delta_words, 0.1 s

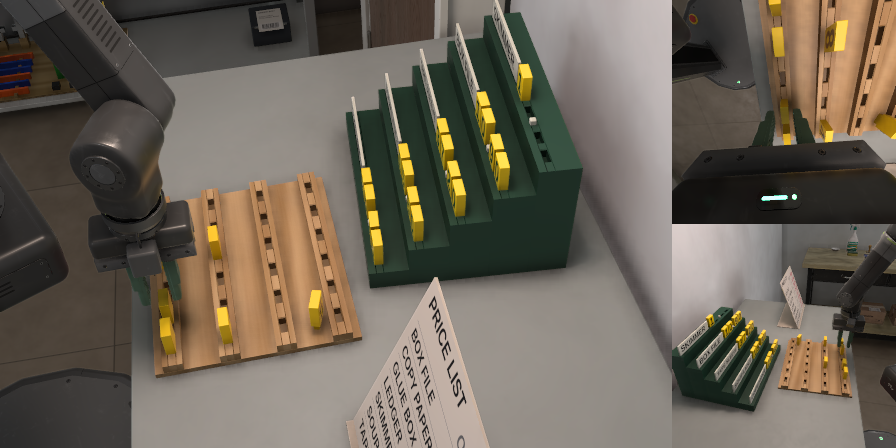R -264 833 709, 0 100 1, 98 0 18, 26. Base. Camera 901, -5 72 69, 100 6 0

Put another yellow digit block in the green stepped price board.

R right 1 down 13 near 1 tipaway 0
